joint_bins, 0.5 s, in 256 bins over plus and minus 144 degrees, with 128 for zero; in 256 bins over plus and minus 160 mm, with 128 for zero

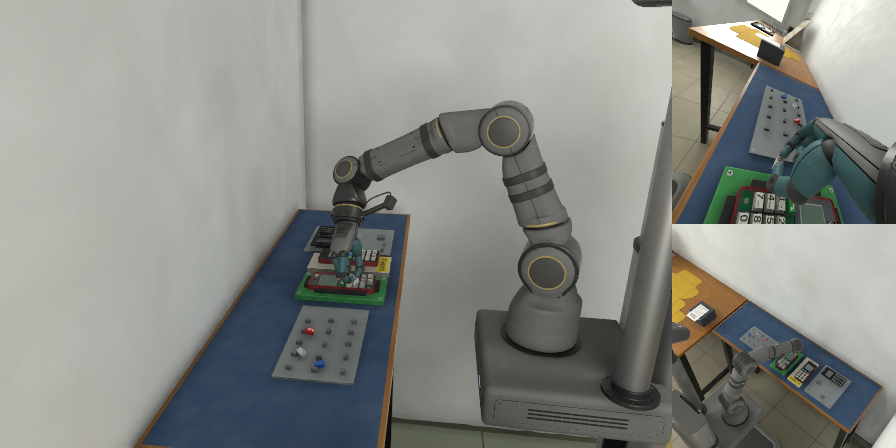R joints 16 16 4 103 39 75 -89, 422 36 50, -27 9 -96, 38 93 -2, 4, tips 14 26 91, 15 48 92, 5 36 57. Torso joints 400. Base. Camera 277 1026 538, 17 -92 -35, -98 -18 0

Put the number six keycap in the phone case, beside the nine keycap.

132 138 128 118 125 140 116 1 128 128 128 128 128 128 128 128 128 128 128 128 128
